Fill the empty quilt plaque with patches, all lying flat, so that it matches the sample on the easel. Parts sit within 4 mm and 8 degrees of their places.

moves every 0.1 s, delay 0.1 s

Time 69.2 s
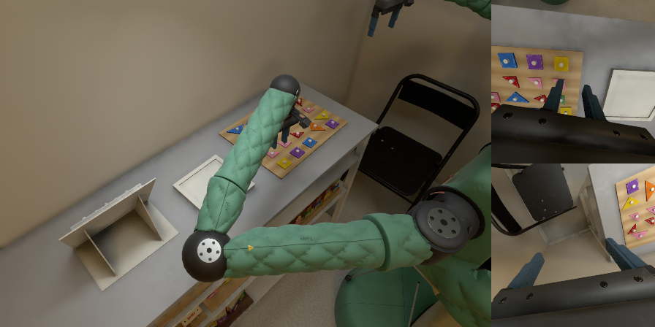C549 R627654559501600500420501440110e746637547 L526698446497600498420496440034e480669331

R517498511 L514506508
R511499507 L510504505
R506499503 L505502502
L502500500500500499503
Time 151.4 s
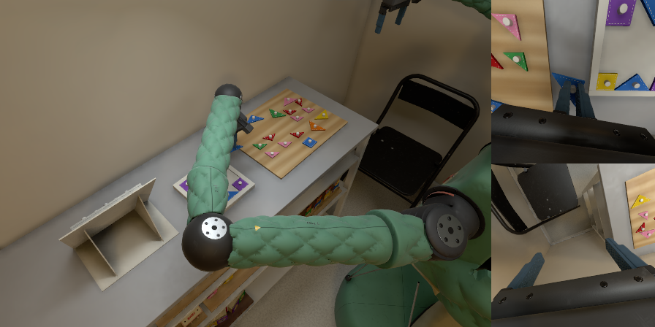C549 R634653563502600500420502440110e753640546 L484713455498600498416497446011e483652328

L497499470499519500500
L498498473499518500500
L499498475500517500500
L499499478500514500500
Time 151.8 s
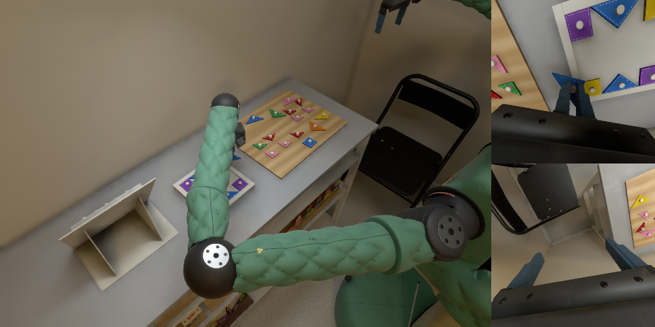C549 R634653563502600501420502440110e753640546 L482713443497600498404497471011e485657317

L498500482500512500500
L499503486499509500500
L500507489499507500500e501502496
L501511493500504500500e500501499
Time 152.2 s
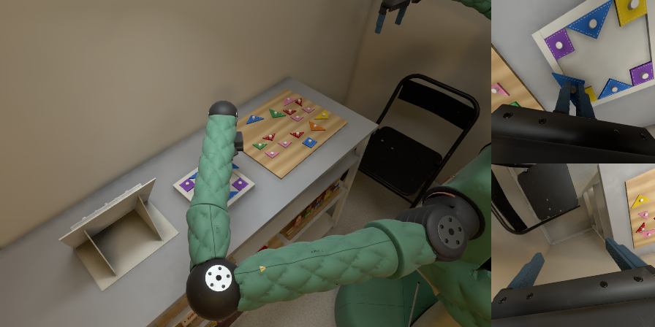C549 R634653563502600501420502440110e752640546 L481714436497600499401497489011e486661309

L501513496500502500500
L501512498
L501509500
L501504500
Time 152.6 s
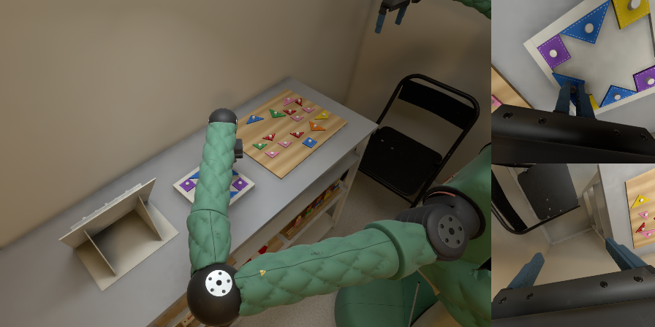C549 R634653563502600501420502440110e753639546 L481719434498600499400497493011e487663307

hold
hold
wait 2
L502498500
L502498501
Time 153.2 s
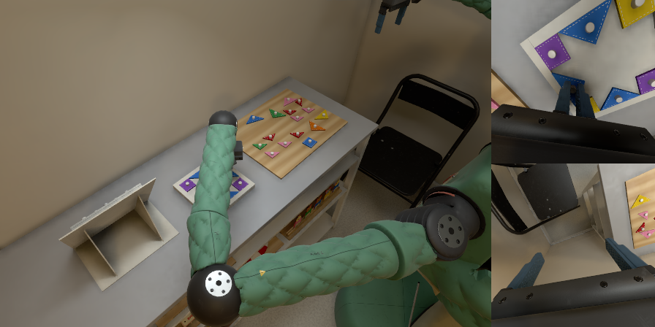C549 R634653563502600501420502440110e753639546 L481721434497600499400497492011e487663307

hold
hold
hold
L502499499
L503500498
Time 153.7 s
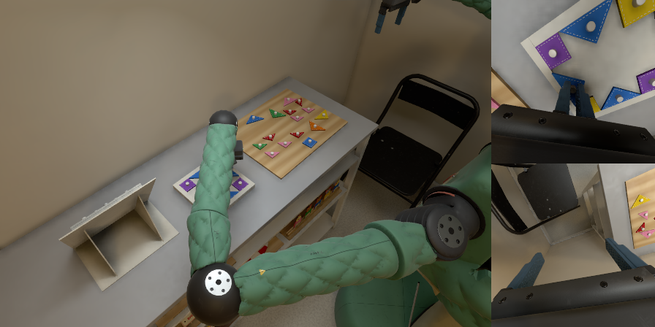C549 R634653563502600501420502440110e753639546 L481721434497600499400497492011e487663308

L502502499
L501502499
L501502500
L502501500
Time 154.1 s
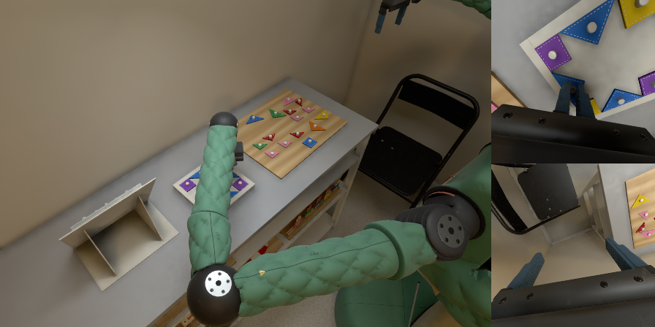C549 R634653563502600501420502440110e753639546 L482722434497600499400497492011e487664307

hold
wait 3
L501499500500501500500
hold
hold
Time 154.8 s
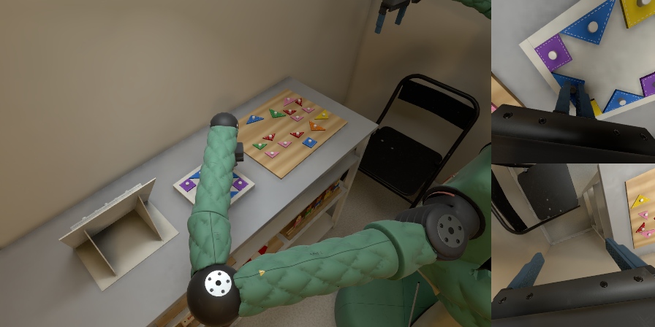C549 R634653563502600501420502440110e753639546 L482723434498600499400497493011e487664307

L502499500
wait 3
L501498500500500500508
hold
hold
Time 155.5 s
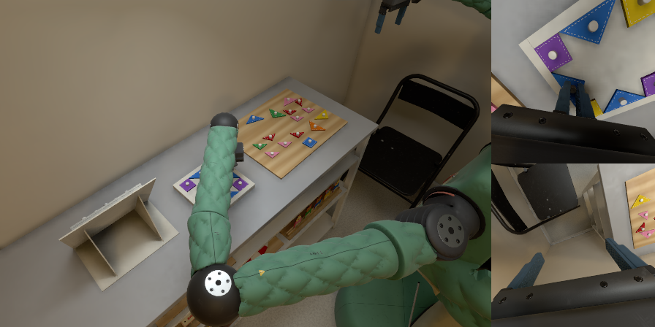C549 R634653563502600501420502440110e753639546 L482723434498600499400497493017e487664307

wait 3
L501493499
L501488500
L501481501501499501500
L502477502
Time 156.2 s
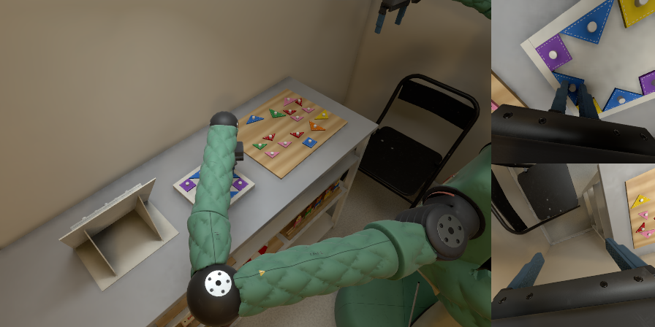C549 R634653563502600501420502440110e753639546 L482721434498600499400498493019e487663307

L503478505500497501500
L504484509500495500500e497488515
L505492513500493500500
L506496516500491500504
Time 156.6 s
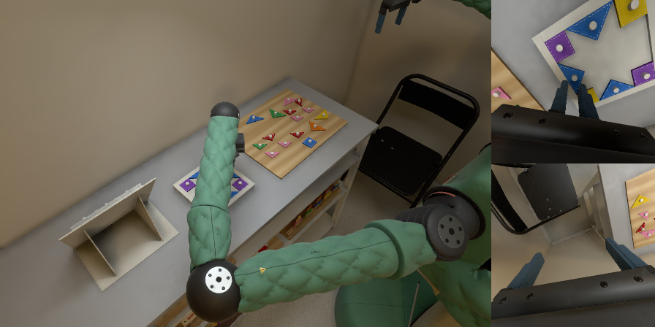C549 R634653563502600501420502440110e753639546 L482714436497600499401497489019e486661309

L507498520500488500500
L508498523500486500500
L509498528500484500500
L510498531500483500505e495484538
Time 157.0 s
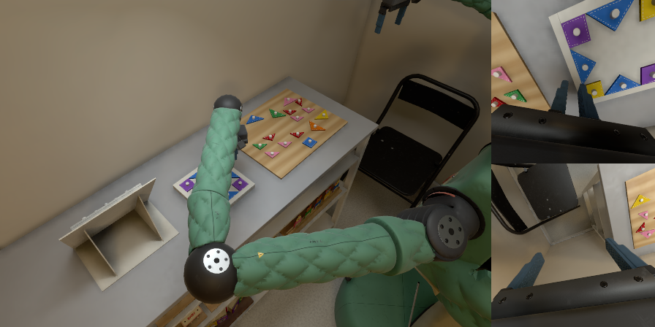C549 R634653563502600501420502440110e752640546 L485713444497600499404497473019e485657317

L511498533500481500505e495483540
L512498533500481501497e496485540
L512498532500482501500e497487539
L511499532501481500500e498489540
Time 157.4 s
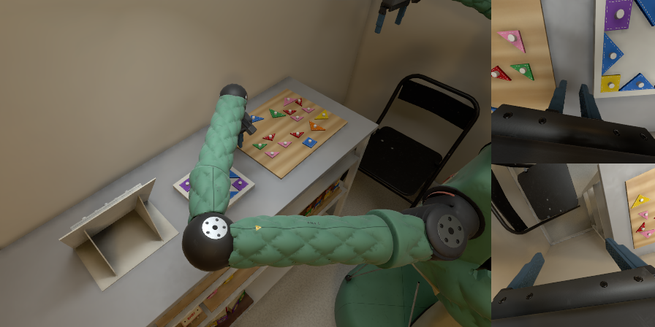C549 R634653563502600500420502440110e752639546 L489713457497600497414496449024e483650331

L511497532501481500500e499489539
L511498533500481500500e500489541
L511499533500481500500e501490542
L511499533501481500500
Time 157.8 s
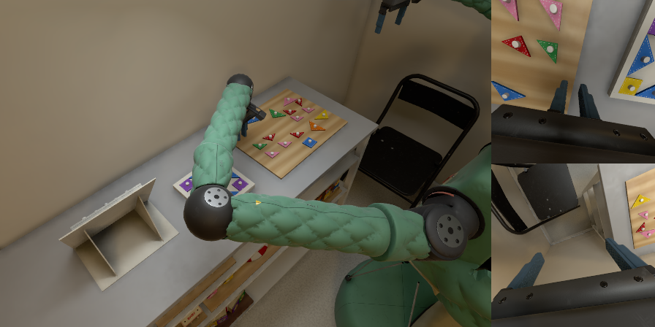C549 R634653563502600501420502440110e753640546 L493713471498600497431496428021e483646345

L511499533501481500505
L510499532500481500500
L510498533500481500500
L510498532501481501500e506492541
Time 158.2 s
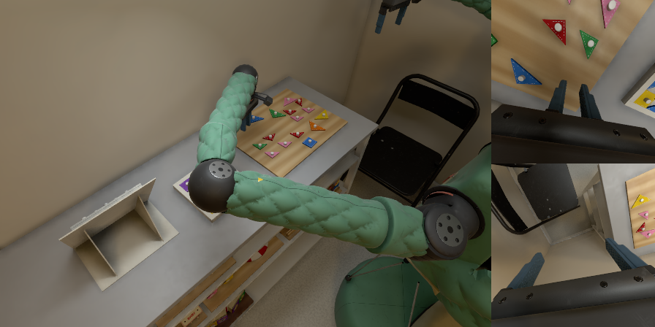C549 R634653563502600500420502440110e753640546 L497713485499600496453496412026e484642360

L510498531501482501500e507492540
L510498530500482500500e508494539
L508499528500483500500
L507499525501485500503
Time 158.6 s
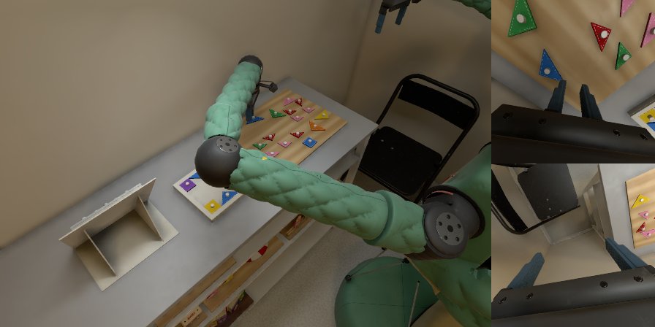C549 R634653563501600500420501440110e753639546 L501713498500600496478496403026e486638374

L507499521501488500500
L506500517501490500497
L505503512500492500500
L502508508500494500500
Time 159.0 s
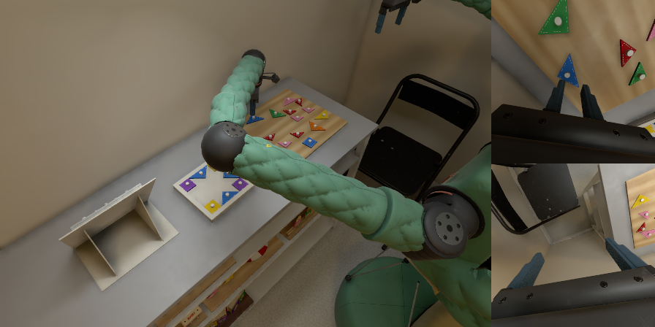C549 R634653564501600500420501440110e753639546 L504713508500600496496496400029e489637383

L501513505e502506515
L501516502501498500500
L501514500
L500511499
